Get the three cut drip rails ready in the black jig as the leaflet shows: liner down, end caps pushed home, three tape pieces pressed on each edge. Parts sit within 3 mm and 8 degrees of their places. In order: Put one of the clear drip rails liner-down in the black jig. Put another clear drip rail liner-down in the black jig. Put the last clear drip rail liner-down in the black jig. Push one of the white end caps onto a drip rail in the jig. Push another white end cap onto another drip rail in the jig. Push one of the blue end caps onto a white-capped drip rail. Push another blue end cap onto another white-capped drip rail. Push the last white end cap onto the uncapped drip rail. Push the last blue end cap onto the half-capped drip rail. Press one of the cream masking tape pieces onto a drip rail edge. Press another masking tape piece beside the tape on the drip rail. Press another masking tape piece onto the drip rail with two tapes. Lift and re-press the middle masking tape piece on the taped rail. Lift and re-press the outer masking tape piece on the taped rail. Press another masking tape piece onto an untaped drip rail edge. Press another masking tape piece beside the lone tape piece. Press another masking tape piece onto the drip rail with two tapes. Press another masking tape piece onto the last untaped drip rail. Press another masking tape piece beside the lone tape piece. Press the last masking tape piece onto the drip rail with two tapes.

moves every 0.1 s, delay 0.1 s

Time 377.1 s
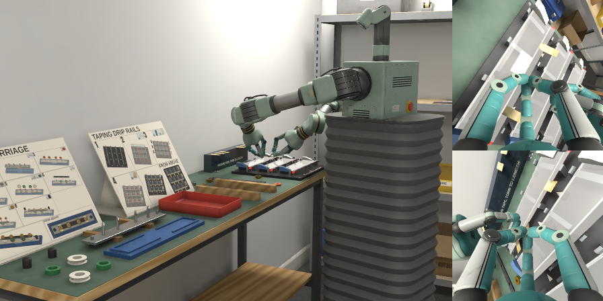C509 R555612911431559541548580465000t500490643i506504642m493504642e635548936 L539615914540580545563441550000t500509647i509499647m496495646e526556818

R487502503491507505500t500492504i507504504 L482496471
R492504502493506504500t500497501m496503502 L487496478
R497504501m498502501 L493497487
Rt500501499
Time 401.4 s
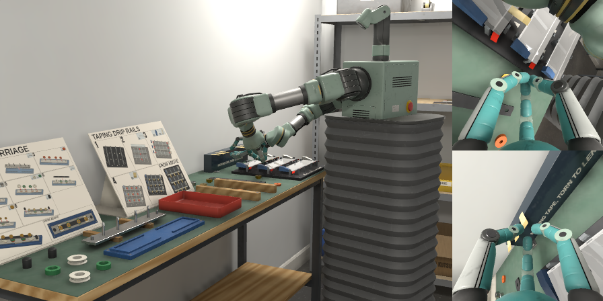C509 R508611912418535545530594483016t500484647i514508646m486508646e612556914 L538612864540580544563441550001t500509646i511501646m499495645e517551769

R488502508500499501500
R490501506t500504500i497498500m503498500
R494499504t500505500i496498500m504498500
R498499502500500500500t500505500i496498500m504498500
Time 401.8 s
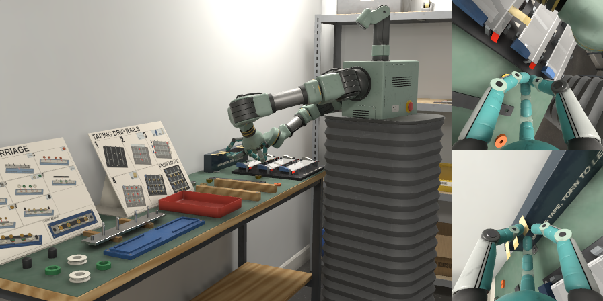C509 R504613914417534544530594483013t500486647i513507646m487508647e610557911 L538612864540580544563441550001t500509646i511501646m499495645e517551769

Rt500505500i496498500m504498500
Rt500505500i496498500m504498500
Rt500501500i496497500m504497500
Ri499499500m505497500
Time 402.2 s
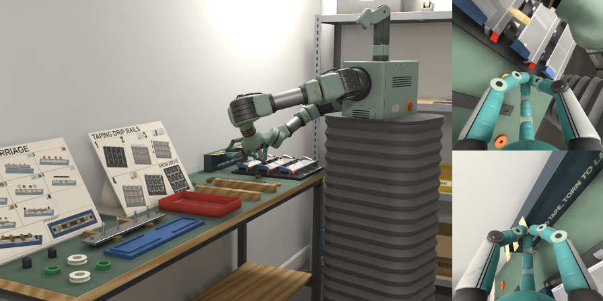C509 R503613914417534545530594483005t500491647i509506647m491506647e609557910 L538612864540580544563441550001t500509646i511501646m499495645e517551769

Rm505497499
Rt500505498i496498498m503498498
Rt500508496i492495495m507496495
Rt500508496
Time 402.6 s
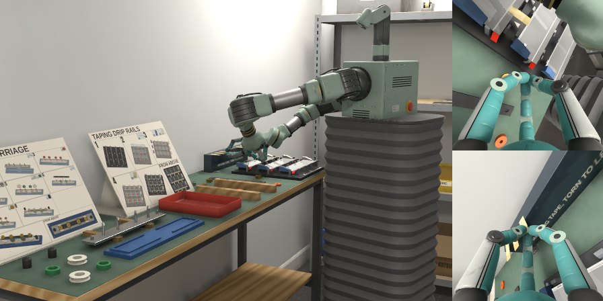C509 R503613914417534545530594483002t500490647i507505647m493504647e609557910 L538612864540580544563441550001t500509646i511501646m499495645e517551769

R502496500
R503493499t500507497
R505487498 L502498500
R509482496
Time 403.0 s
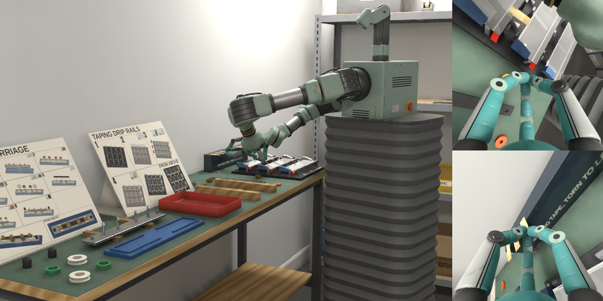C509 R503612914417534545530594483000t500491647i506504646m494504646e609557911 L538612864540580544563441550001t500509646i511501646m499495645e517551769

R520481493
R531484490499500499500e513489521 L503498501
R547490492498500497500e522491529 L505499506
R559494497497500496500e531492536 L509499514
